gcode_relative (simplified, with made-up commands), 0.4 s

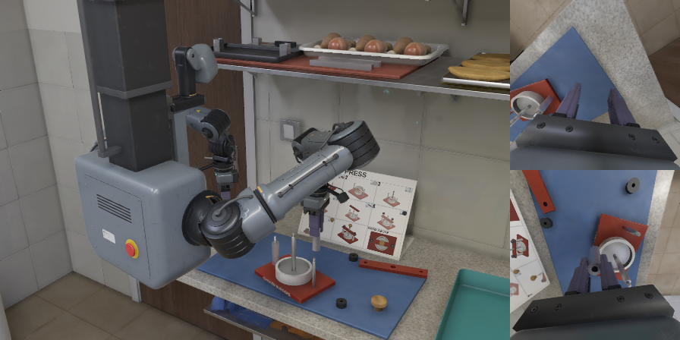R 486 -163 170, 1 0 -100, -97 -26 -1, 22. L 420 159 186, -1 0 -100, 62 78 -1, 50. Base. Camera -685 -994 951, 68 63 -38, 67 -74 -3

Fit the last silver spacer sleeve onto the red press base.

T1 G91 G1 X-57.0 Y-35.4 Z48.9 A0.0 B0.0 C0.0 S10.9
